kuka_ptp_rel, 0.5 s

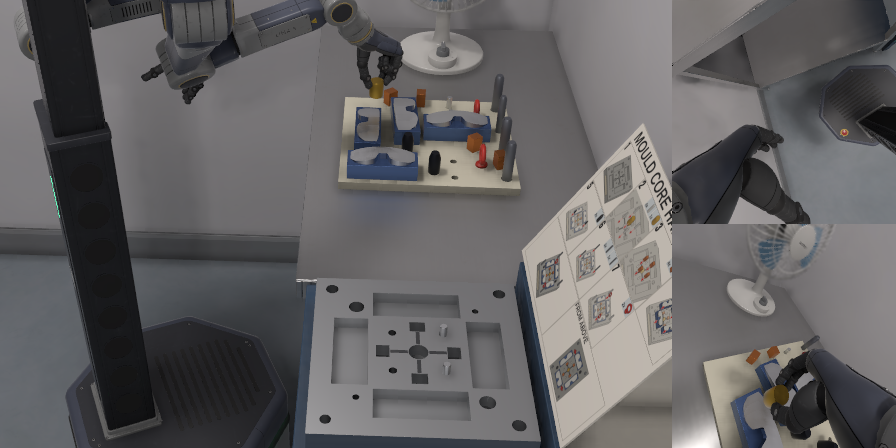R joints -79 48 76 95 -37 -68 -17, 499 7 134, 1 0 -100, 98 20 1, 23, tips 15 28 124, 24 65 125, 6 65 125, -10 41 58, -22 41 52. L joints -11 -41 13 135 -1 -100 0, 116 259 63, -67 14 -73, -75 -9 66, 96, tips 15 12 123, 21 -106 124, 4 -106 125, -13 -107 122, -28 -104 102. Torso joints 689. Base. Camera -243 -1524 1087, 31 72 -62, 92 -39 1

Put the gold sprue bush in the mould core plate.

R: PTP_REL {A1 5.14, A2 -2.60, A3 5.85, A4 10.33, A5 0.15, A6 -2.51, A7 0.62}
R: GRIP(7.6)
R: SET_ring({ring_x 0.1, ring_y 1.0, ring_z -1.3})
R: SET_little({little_x -0.3, little_y 1.0, little_z -0.7})
L: PTP_REL {A1 0.03, A2 -0.05, A3 0.06, A4 -0.14, A5 0.06, A6 0.20, A7 -0.06}
